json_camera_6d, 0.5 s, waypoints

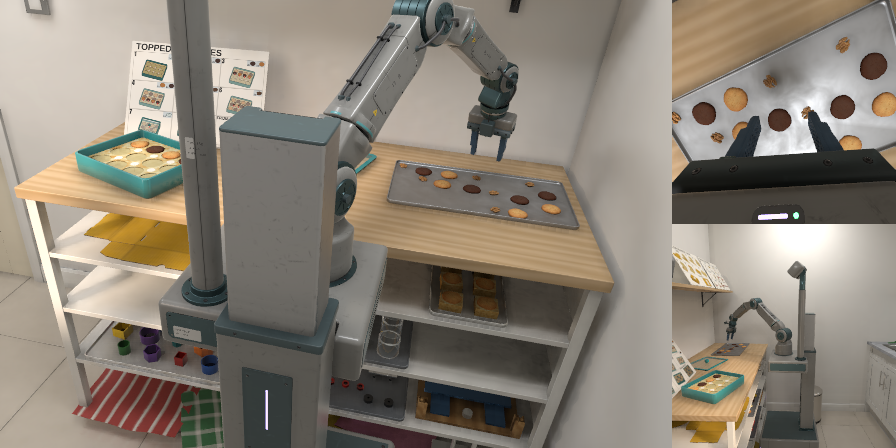R 402 -190 1407, 6 73 68, 86 31 -41, 60. Base. Camera 630, 6 -86 -50
{"arm": {"position": [0.402, -0.190, 1.407], "rotation": [0.505, -0.606, 0.614, 0.861, 0.306, -0.406], "gripper": 0.060}, "base": [0.000, 0.000, 0.000]}

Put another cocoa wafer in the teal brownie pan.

{"arm": {"position": [0.562, -0.136, 1.417], "rotation": [0.638, -0.548, 0.540, 0.764, 0.367, -0.531], "gripper": 0.060}, "base": [0.000, 0.000, 0.000]}
